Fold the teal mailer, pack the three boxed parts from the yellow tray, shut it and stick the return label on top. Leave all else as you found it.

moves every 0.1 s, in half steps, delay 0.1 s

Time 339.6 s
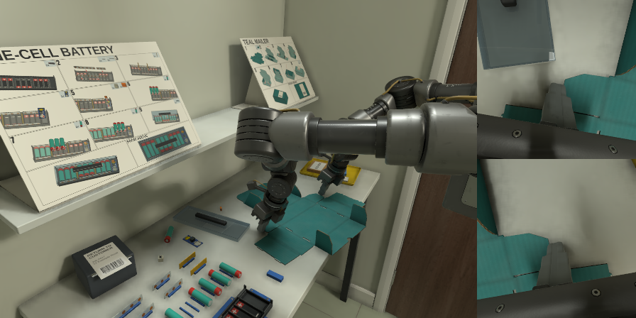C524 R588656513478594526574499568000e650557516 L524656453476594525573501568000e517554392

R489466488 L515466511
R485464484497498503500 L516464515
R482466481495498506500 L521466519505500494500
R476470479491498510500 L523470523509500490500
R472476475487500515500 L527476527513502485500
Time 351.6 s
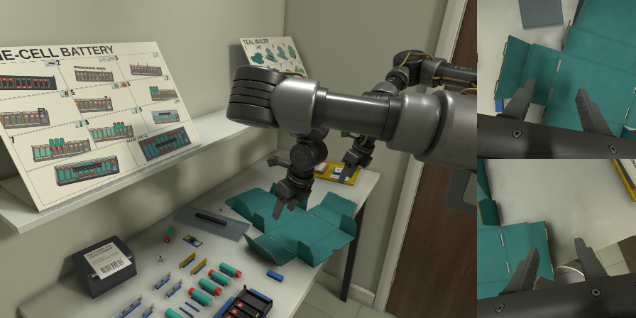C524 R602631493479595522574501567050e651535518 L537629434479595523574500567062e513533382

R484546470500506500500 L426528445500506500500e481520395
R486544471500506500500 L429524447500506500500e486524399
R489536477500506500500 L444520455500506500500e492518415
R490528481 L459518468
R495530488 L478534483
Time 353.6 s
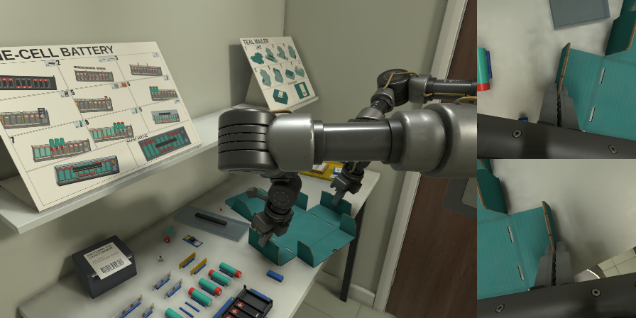C524 R592648481481595524577499563002e636550505 L523648425480595524578501563002e509548364

hold
R497492506 L505490510e502486513
R497480516499498501500 L508480521501498499500e501480523
R493464529 L519464539
R489454533497496503500 L530454554501496499500
R476446532497494503500 L542446573501496499500
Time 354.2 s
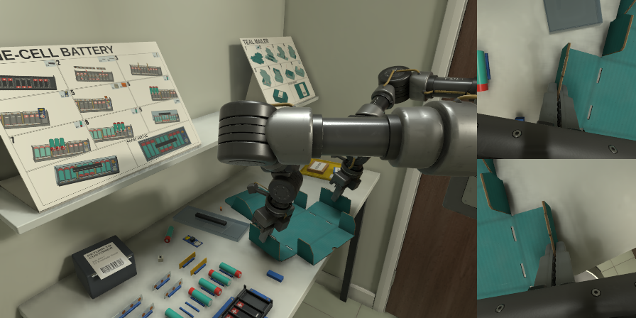C524 R592644484482595524577499564002e638546507 L524644428479595523577501564002e510544369

R466448529497494503500 L553446585503496497500
R459458525497494503500 L561456597504494496500
R457470524497494503500 L561472603e538480601
R465486527 L552490592504496496500
R476496535497494503500 L537502576503496497500
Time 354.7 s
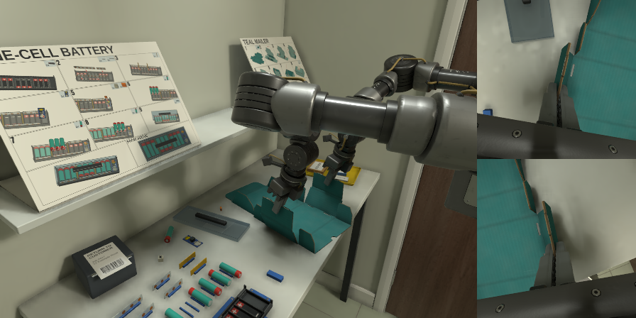C524 R585633491480595524574499567002e640538509 L536632447478595522574502567002e517536392

R497502545 L511512545503496497500
R520508553 L487518512501496499500
R537522555500498500500 L466530481
R543534554501500499520 L453548463500498500520
R535540545501500499500 L451564462
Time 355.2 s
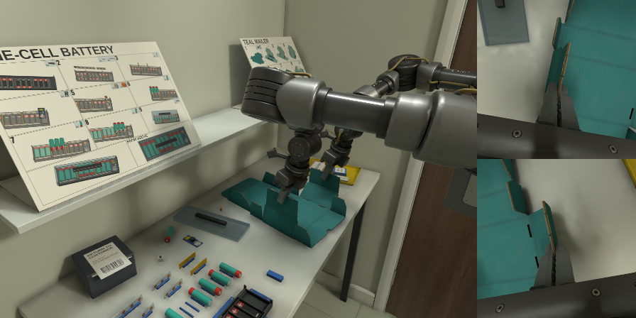C524 R587634502478595521572501570002e647539515 L539631456479595523572499569002e520536399

R523536537503500497540 L462568474497500500540
R511504518501500499540 L480508490500500500531
R510468507501500499540e504468501 L495464493
R508436497501500501540 L504434496
R500426494501500501535 L506428500
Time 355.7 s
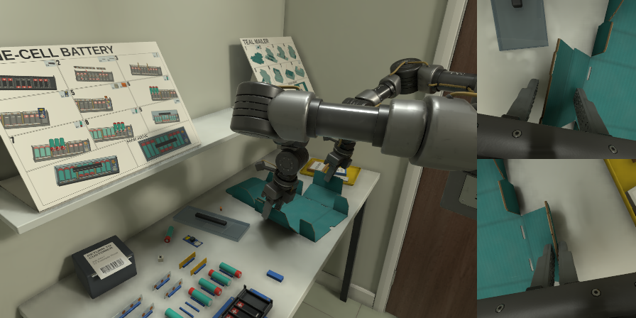C524 R592637509479595522571500570015e653540520 L531637451479595522572500569050e516540391

R496452496 L501452501
R496482502
L499498501
hold
hold
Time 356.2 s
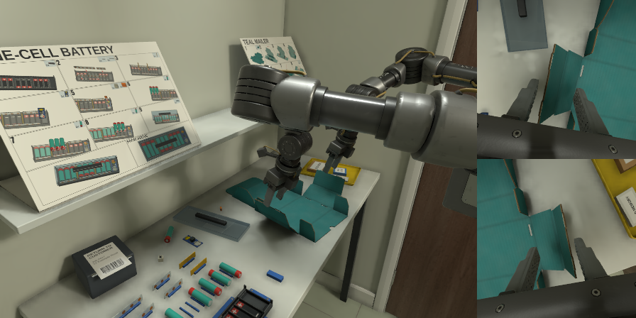C524 R592627509478595522572500570050e654533519 L532628451479595522572500569050e516533390

hold
hold
hold
R509500481492518500500 L518498519501480493514
R519500461485538502460 L540498539502458483500e523498550
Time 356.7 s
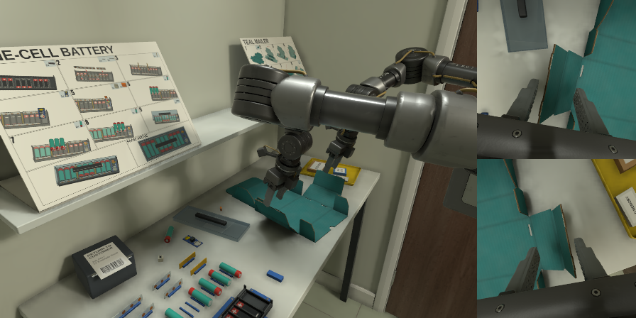C524 R592627509478595522571500570050e654533519 L532627451479595522572500569050e516533390

R530502446478554504460 L557500554503438476500e530504565
R535504437475560504460 L561506558504428471500e532516563
R535502434473564506460 L558520552504424469500
R533504433475566504467 L552536544504424469500
R528514439473566503500e506524505 L548542540504424469500
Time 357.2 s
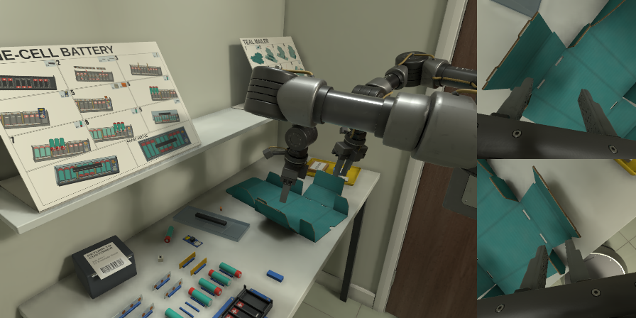C524 R599628496482598513594513532018e655536520 L545629462489598516527487595064e523536404

R524526446472564504500e512534508 L545544540504426469500
R521536452472566504500e518544513 L546544541504426469500
R522542455472566504500 L548546543504424469500
R517540457473564506500 L549548541504426471500
R516544455473564506500 L547558537503432473500
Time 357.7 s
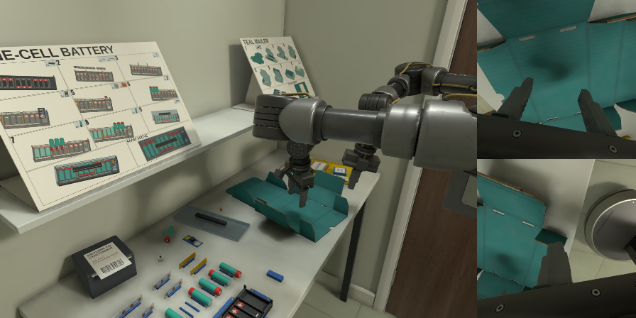C524 R605634482482598500595517472000e658546522 L557640473506598517460487590064e527551410

R510550458475562504500 L537558531503456481500
R505558464478554504500 L525556520502480491500
R496556478485534502500 L512554511
R488548489 L504550504
R483528501 L501538499
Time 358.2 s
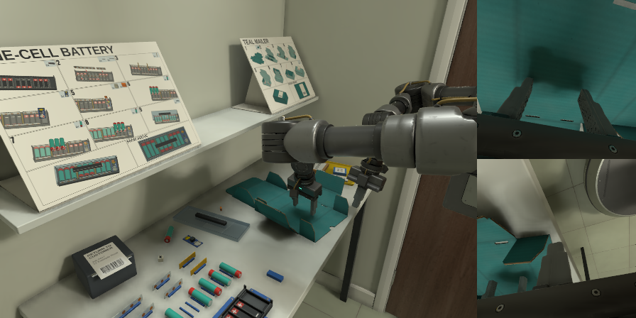C524 R607647473476597491570510429000e663562522 L565654479513597522430493571064e532565413

R485510508 L499532499
R487494512499500499500 L499532499
R487484515497500497500e496480504
R484476518496500496500e495470506 L499532499e501512499
R478470521493500496500
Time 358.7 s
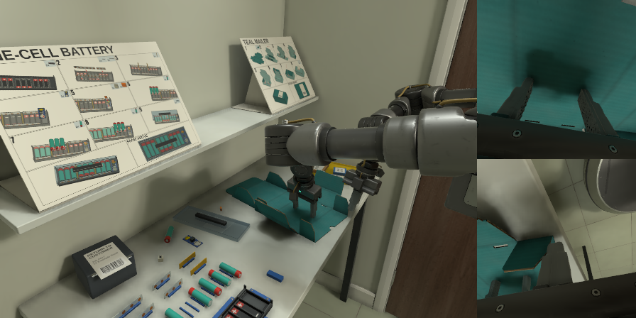C524 R604649474476597489569509429000e662564521 L565656479514597521430495572064e533567413

R470468530493500496500
R464470537491500495500
R460478545493500493500
R457486548493500493500
R457498548494500495500
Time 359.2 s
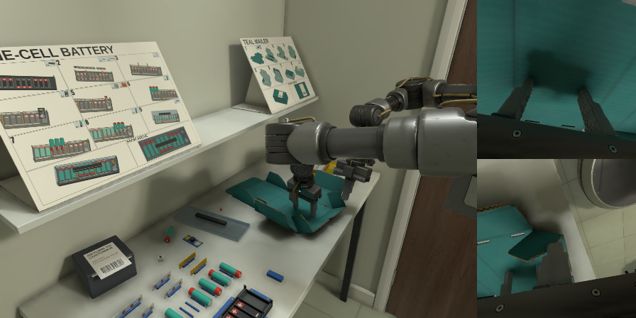C524 R598642479481597482570501429000e660557522 L565656479515597521430495572064e533566414

R459508546494500495500
R465514539495500493500
R475518531497502495500
R484518521
R492516515500500497500
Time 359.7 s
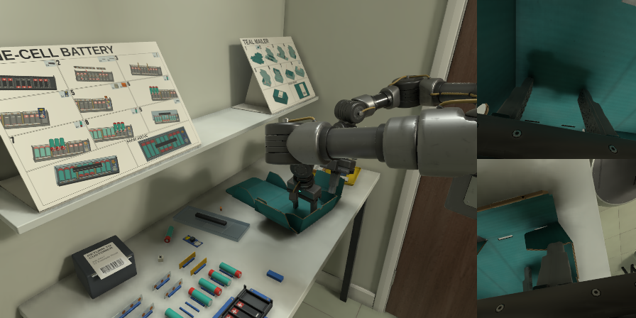C524 R589641488485596477570494429000e655556520 L565656479515597520430495572064e533566414

hold
hold
R500510503
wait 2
R499484510500500500500
R496460523503500503500
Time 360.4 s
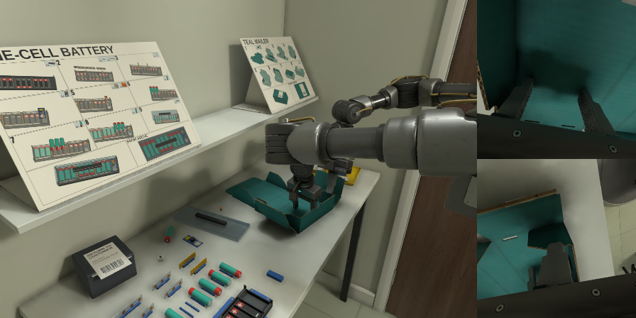C524 R588642489486596477570493428000e654556519 L565656479515597520430496571064e533566414

R470460554510500509500
R445480580518500513500e486472495
R430498593519500515500e475480486
R425506596521500516500
R424522591519500517500
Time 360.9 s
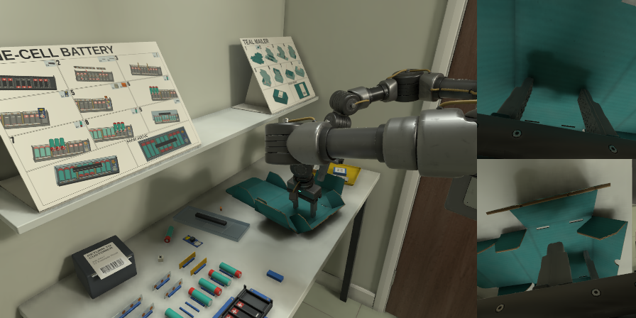C524 R580635503478597487570506428000e653550519 L565656479515597520430496572064e533566414

R423538586521500519500
R421550577521502516500
R420554565519502515500
R435552530512500511500
R456544498
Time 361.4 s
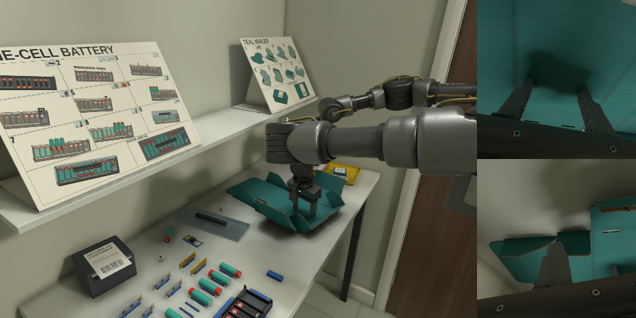C524 R562643523465594503567527431000e642556510 L565656479515597520430496572064e533566414

R481530483503500503500
R499514486
R508498491497500503500
R513492488493498502500
R519484482489496503500
